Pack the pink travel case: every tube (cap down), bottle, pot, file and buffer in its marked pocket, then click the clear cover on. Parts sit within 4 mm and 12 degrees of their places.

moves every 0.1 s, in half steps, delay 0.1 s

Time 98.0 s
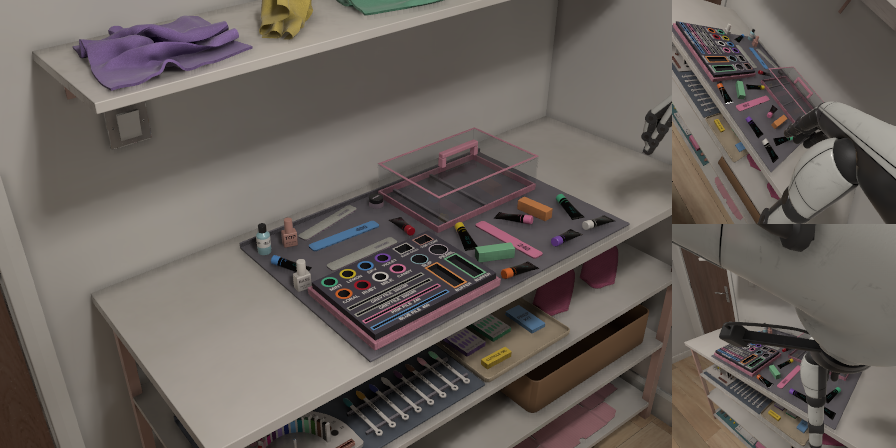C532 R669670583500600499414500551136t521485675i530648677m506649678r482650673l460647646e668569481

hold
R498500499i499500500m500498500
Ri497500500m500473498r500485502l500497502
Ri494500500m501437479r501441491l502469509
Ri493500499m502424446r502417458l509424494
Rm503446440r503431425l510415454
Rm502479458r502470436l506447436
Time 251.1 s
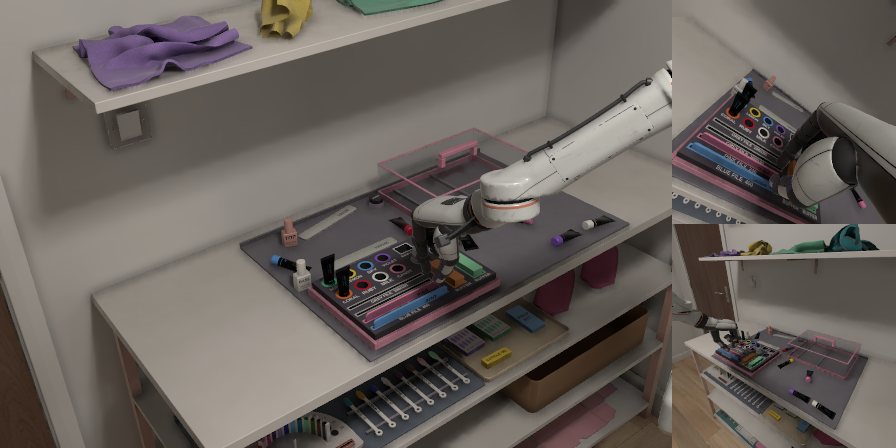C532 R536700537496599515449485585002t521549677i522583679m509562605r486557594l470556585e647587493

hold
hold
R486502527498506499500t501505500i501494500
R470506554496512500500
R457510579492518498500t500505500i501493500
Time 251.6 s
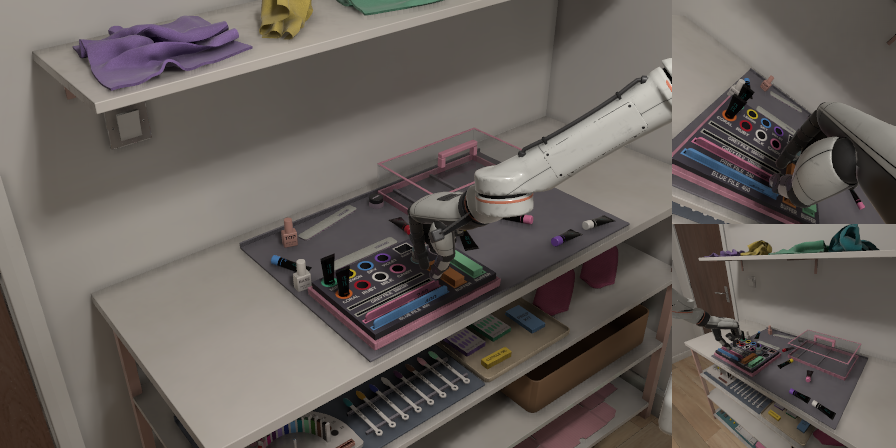C532 R534700541497599515452486586000t521552677i523581679m509562605r486557594l470556585e646588494

R449510593491522499500t500505500i501494500
R444512600493524500500
R444512600495524501500t500505500
R444510600493524503500t500504498i500494498m500500499r500500499l501500499
R446508598493524503500t500504498i500495498m500500496r500500496l501500497
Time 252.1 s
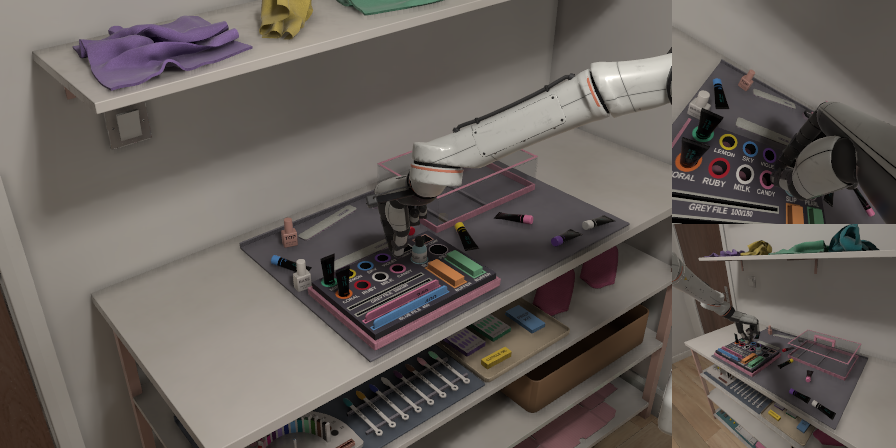C532 R519704565501600506471495596000t521557677i524575679m509562605r486557594l470556585e625597503

R447510596495522504500
R450510591496522502500t501505499i501496499m500500496r500500496l500500497
R463508573496518502500m500500496r500501497l500501497
R474504550498512503500r500501497l500501497
R488500523t500504499m500500497r500501497
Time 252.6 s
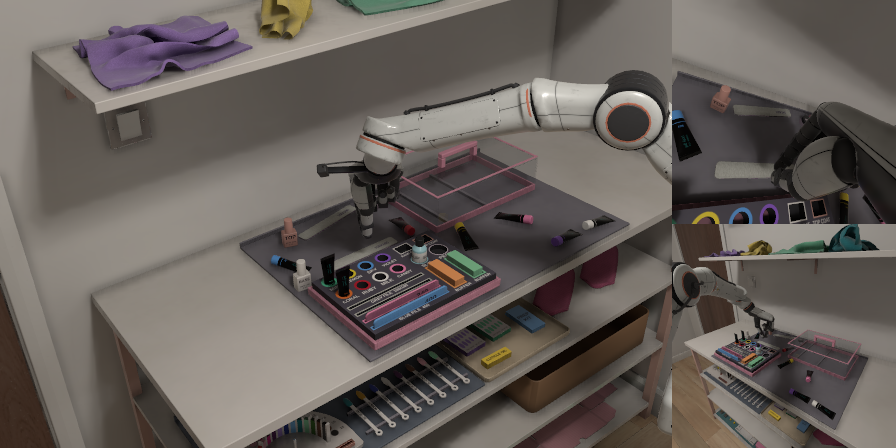C532 R506707588501600499490501600000t521557677i524574679m509562599r486558589l470557580e607615516

R498498508
hold
hold
Rt500503499i500496499
hold
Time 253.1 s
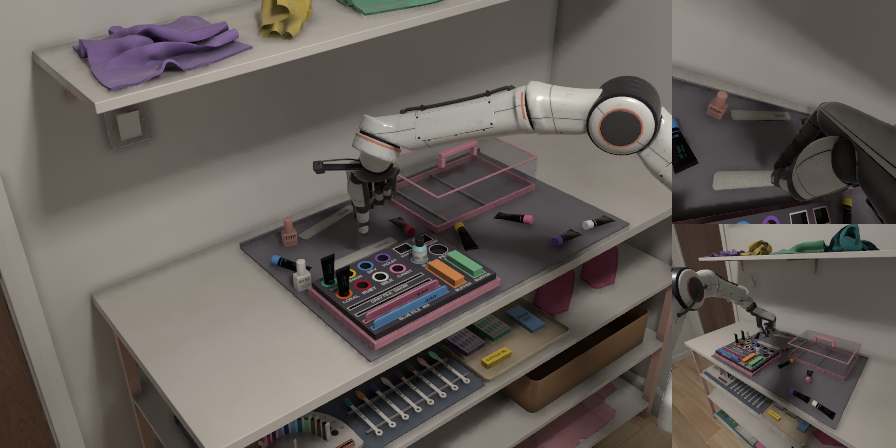C532 R505707590500600500491500600000t521557677i524574679m509562597r486558586l470557578e605618518

Ri500497499
Rt500503499m500500501r500500501l501500501
Rm500500502
Rt500503499i501500500m500500503r500500502l501499502
Rm500500503r500500502
Rr500500502l500499502
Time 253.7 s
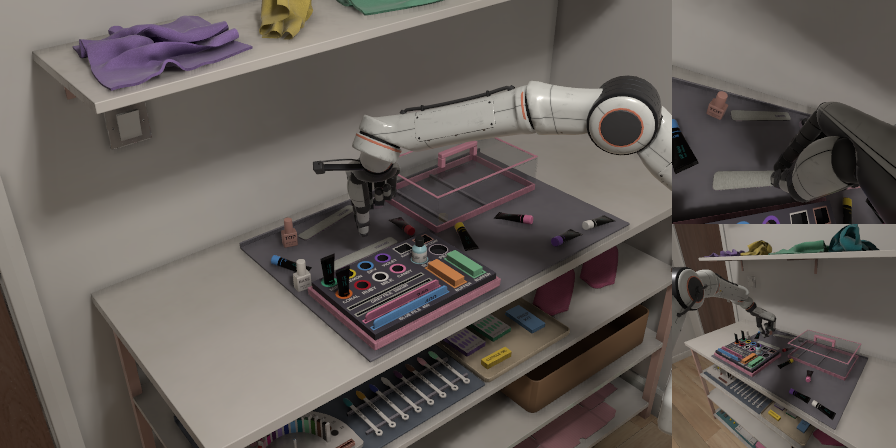C532 R505707590500600500491500600000t521555677i524573678m509562599r486558588l470556580e605618518

Rm500500502
Rr499500501l500500501
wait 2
Rt500503499
hold
Ri500501500
R502516501
R502544501t500503499
R502560501i499502500m500500501r500500501
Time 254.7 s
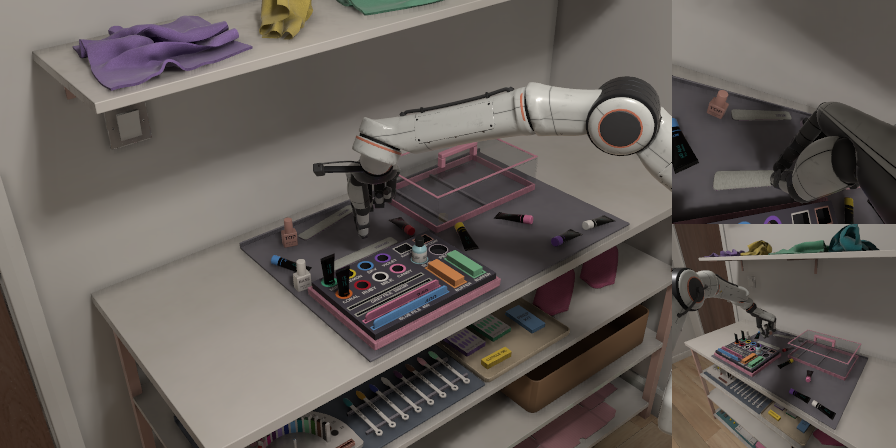C532 R505709590500600500491500600000t521554677i525572678m509562602r486558590l470556582e605619518

R502554501l501500501
R500538504
R498528508t500503498
R490514517
R484504526t500505498i501500500l500500499
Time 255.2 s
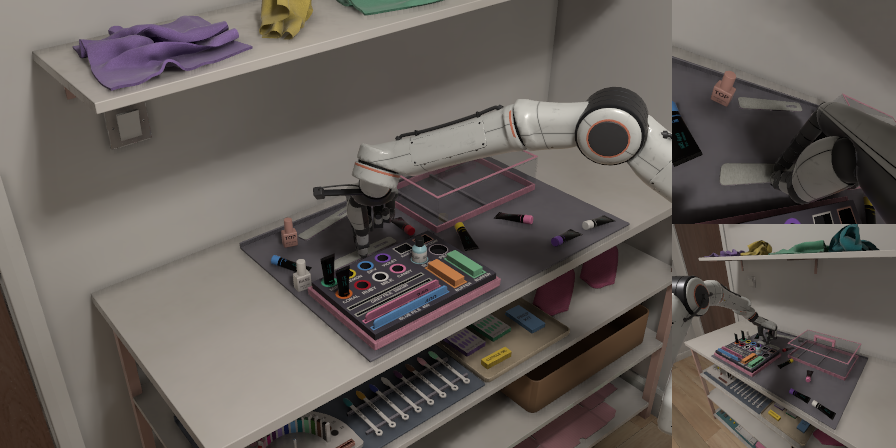C532 R504721592500600500491500600000t521553677i524570678m509562603r486558591l470556583e602623520

R481502531t501511497i501495498m500500497r500500497l500501498
R481500531t502517495i502491496m500500495r500500496l501501496
R488482521r500500496
R496456507i501492497m500500496r500501496l501501497
R503436499i500493497m500500496r500501496l500501497
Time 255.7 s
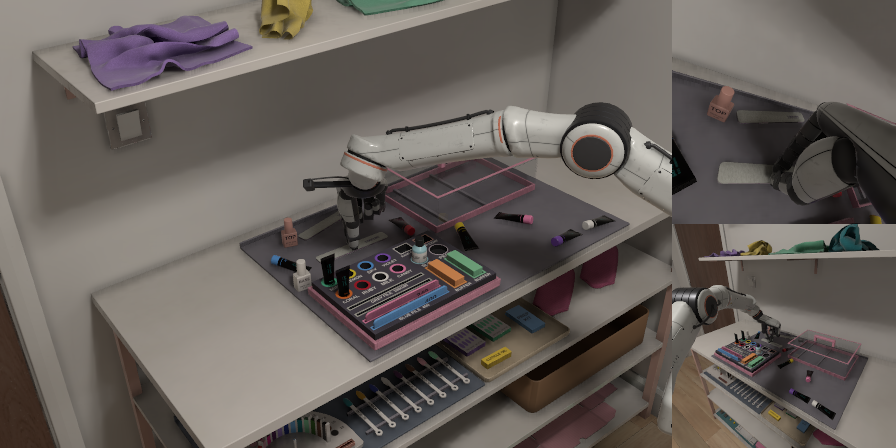C532 R499719598500600499491501600000t521553677i526568677m509562598r486558587l470557579e599631523

R504436498t501517496m500500496r500501496l500501497
R503456499m500500496r500501496l500501497
R503480499t502514496i501496498m500501496r500501497l500501497
Rt501509498i500501500m500501499r500501500l501500500
Rt501508498m500500504r500500504l501499503
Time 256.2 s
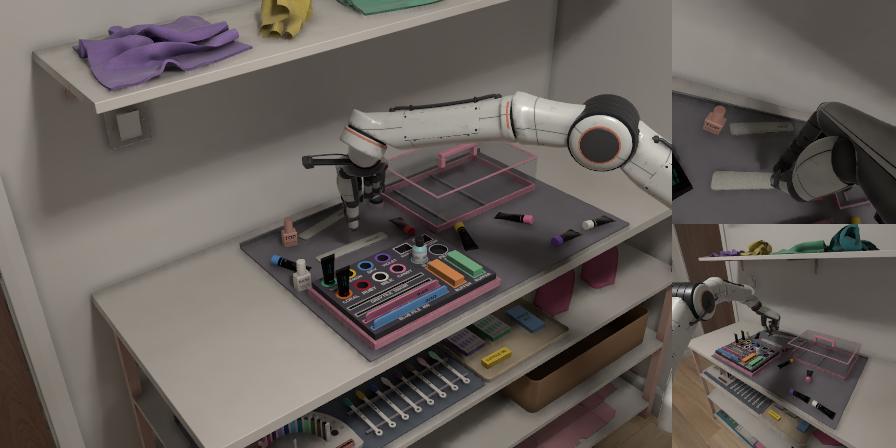C532 R500708598500600500491500600000t520554677i524569677m509562591r486559581l469559574e600627522

Rt501505499i500503501m500499507r500499505l501498505
Rt501504499i500504501m500499508r500499506l501498505
Rm500500507r500499506l500499505
Rm500500505r500499505l500499504
R503498499m500500503
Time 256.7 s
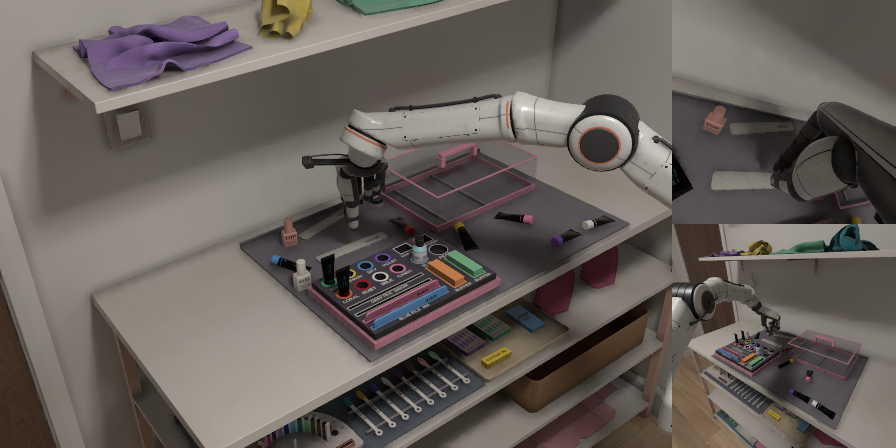C532 R500708598500600500491500600000t521554677i525571678m509562602r486558590l470556581e600627523

Rm500500502r500500502l501500502
hold
R501498498
Rt500503499i499503501
R503498499
hold
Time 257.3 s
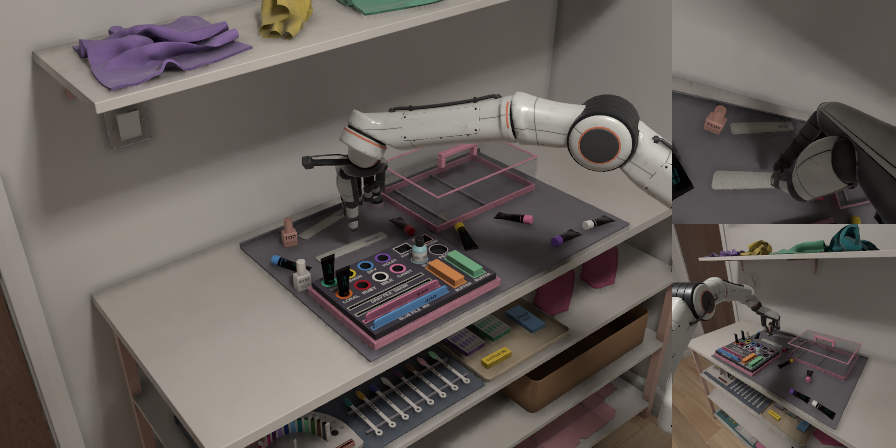C532 R499708598500600500491500600000t520555677i524573678m509562604r486558593l470556584e600627522

Rt501505498i501498499m500500499r500500499l500500499
Rt502509497i502492497m500500496r500500496l500500497
Rt502512496i502490496m500500495l501500496
R512498496500506500500t501507498i501494498
R542498481500526500500t500497499i499505500m500500501r499500500l501500500
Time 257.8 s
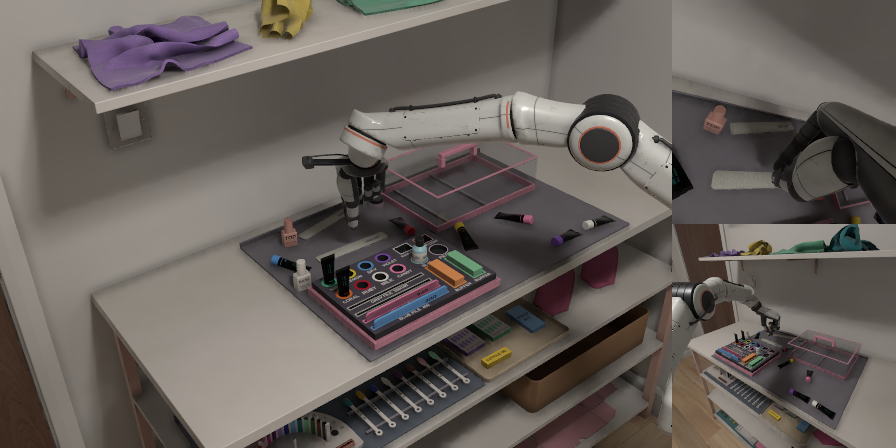C532 R500708598500600500492500600000t521558676i525573678m509562600r486557589l470556580e600627522

R574498463502546501500t500482500i497520501m500500505r499500503l500500502
R597498451501560498500t500474500i497530501m500500506
R611498452499570497500i498522500m500500503r500500503l500500503
R613498468500574496500m500500501r500500503
R613498487499574495500t500498500
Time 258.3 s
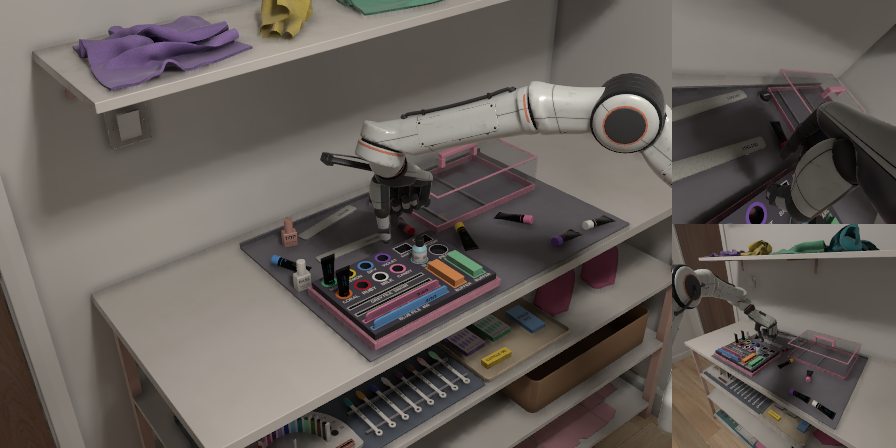C532 R523708588498600501541500591027t521533676i522601679m509562605r486557592l470556583e606617517

R613500510499574495500i499500500r500500501
R613502533497574493500
R609502552497574493500
R604502560497570493500t501501501
R584500551498556496500
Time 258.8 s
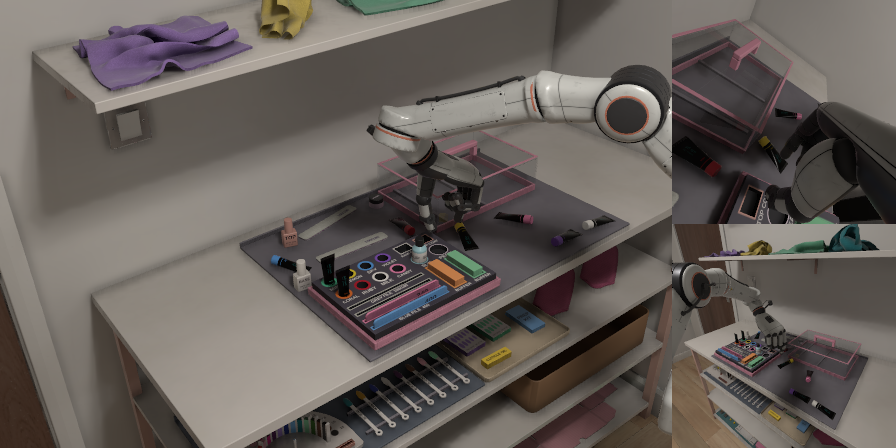C532 R552708595500600502590499544028t521532676i521602679m509562605r486557594l470556584e610616523

R558500535498538496500
R529500518499518497500
R510500506499506497500
hold
hold
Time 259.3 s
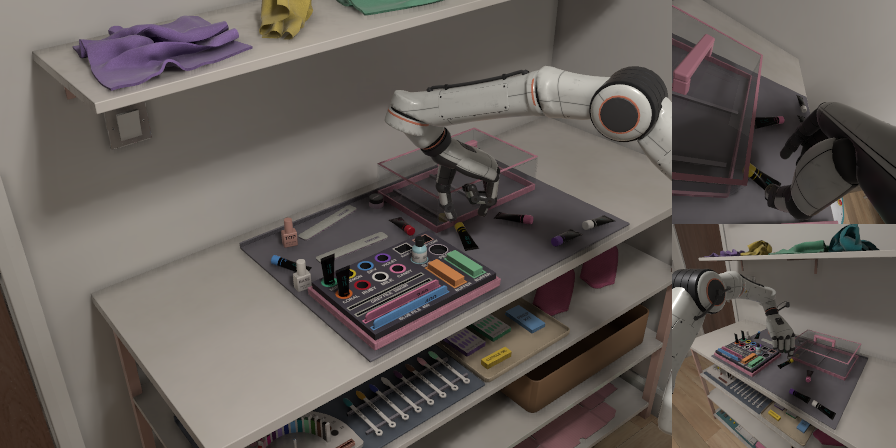C532 R562708601502600500598498521027t521533677i521602679m509562605r486557594l470556584e612619531

R499520509
R496542519500502500500
R497552517
R499546509502502501500
R501536503
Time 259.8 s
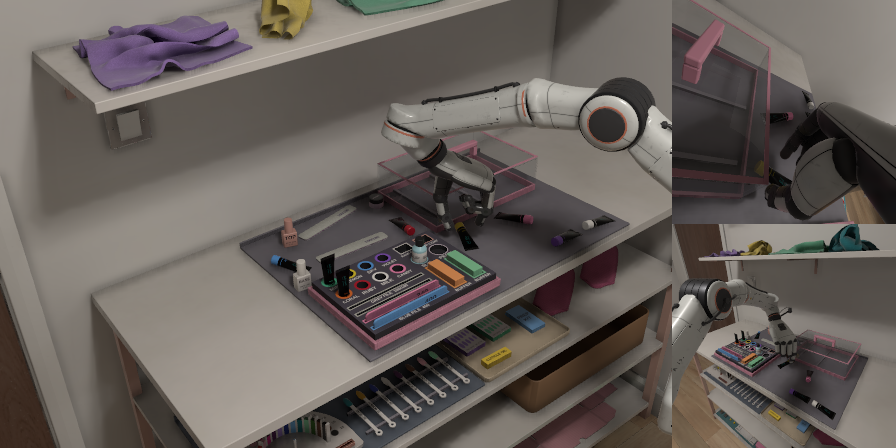C532 R561717604503600500598497520027t521533677i521602679m509562605r486557594l470556584e609625534

R503530499
R503516499500500500500
hold
hold
R503504499t500502500i500497500
R503502499t500504500i500495500
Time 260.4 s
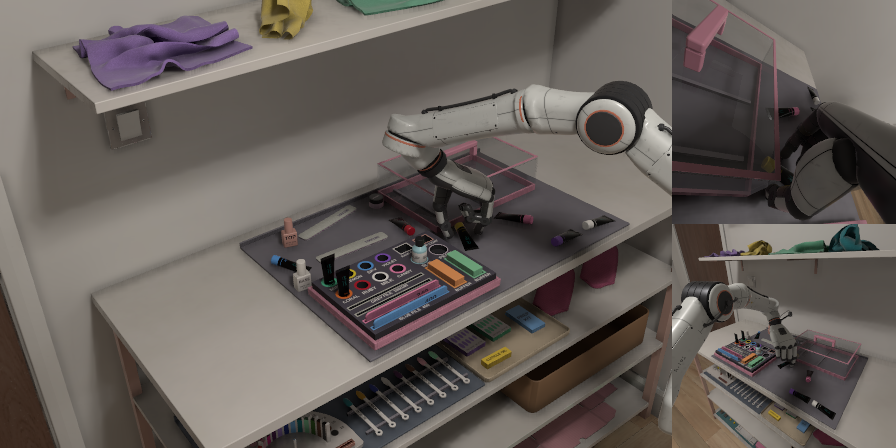C532 R561721605502600500598498520027t521534677i521602679m509562605r486557594l470556584e608627535

Ri500494500
Rt500505500i500494500
Rt500505500i500493500
Rt500505500i500493500
Rt500506500i500493500
